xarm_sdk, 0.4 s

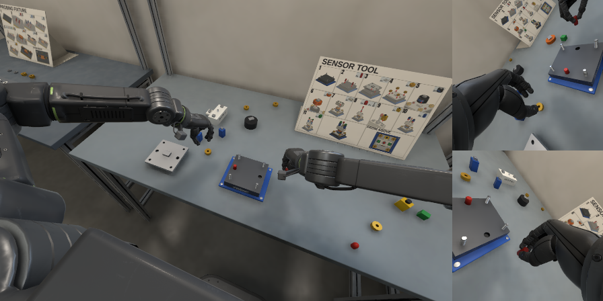R 505 -26 95, 6 2 -100, 92 38 7, 3, tips 13 29 104, 20 44 105, 5 46 105, -9 36 47, -18 35 43. L 491 257 132, 0 -1 -100, -86 51 -1, 24, tips 13 -21 104, 20 -57 106, 5 -58 105, -8 -34 55, -18 -33 50. Base. Head 22 50. Camera 125 29 593, 59 23 -77, 37 -93 0
right.set_servo_cartesian([505.1, -26.4, 95.0, 176.2, 0.3, 112.3])
right.set_gripper_position(35)
right.move_thumb(13.0, 29.3, 103.9)
right.move_index(20.0, 44.1, 105.2)
right.move_middle(4.9, 46.3, 105.0)
right.move_ring(-9.0, 36.0, 47.0)
right.move_little(-18.4, 34.8, 43.1)
left.set_servo_cartesian([491.3, 257.5, 132.2, -179.6, -0.3, -120.7])
left.set_gripper_position(254)
left.move_thumb(12.9, -20.7, 104.3)
left.move_index(20.2, -57.3, 105.7)
left.move_middle(5.0, -57.6, 105.2)
left.move_ring(-8.3, -33.7, 55.4)
left.move_little(-18.3, -33.1, 49.5)
base.move(0.0, 0.0, 0.0)
head.move(21.7, 50.4)

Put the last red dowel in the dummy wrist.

right.set_servo_cartesian([488.0, 51.3, 72.7, 175.5, 0.2, 119.2])
right.set_gripper_position(0)
right.move_thumb(13.3, 39.2, 100.9)
right.move_index(18.5, 38.6, 103.1)
right.move_middle(4.6, 41.0, 102.5)
right.move_ring(-8.7, 35.8, 47.0)
right.move_little(-17.8, 34.0, 43.8)
left.set_servo_cartesian([491.2, 258.0, 131.8, -179.6, -0.3, -120.7])
left.set_gripper_position(259)
left.move_ring(-8.3, -33.7, 55.6)
left.move_little(-17.9, -33.2, 48.8)
